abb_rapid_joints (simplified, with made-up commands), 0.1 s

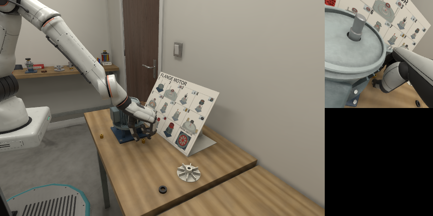R joints 24 23 117 67 18 -95, 623 -173 37, 1 0 -100, 100 0 1, 18, tips 21 38 176, 22 94 178, 9 62 106, -14 57 94, -30 55 85. Torso joints 504. Base. Camera 459 -889 512, 30 86 -41, 95 -32 3
MoveAbsJ [24.4,22.7,117.1,66.8,17.7,-94.9], v10, fine, tool0;
g_MoveTo 18.4;
Set_thumb [21.5,38.3,176.2];
Set_index [21.8,94.4,177.9];
Set_middle [9.0,61.6,106.0];
Set_ring [-13.9,56.6,93.6];
Set_little [-30.3,55.4,84.9];
Set_torso [503.9];
Set_base [0.0,0.0,0.0];

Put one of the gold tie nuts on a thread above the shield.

MoveAbsJ [24.3,23.4,117.2,69.8,17.4,-97.7], v150, fine, tool0;
g_MoveTo 19.2;
Set_thumb [21.6,38.1,176.3];
Set_index [21.5,95.3,178.1];
Set_middle [8.9,61.5,105.9];
Set_ring [-14.0,56.6,93.6];
Set_little [-29.9,55.4,85.4];
Set_base [-0.1,-0.1,0.0];
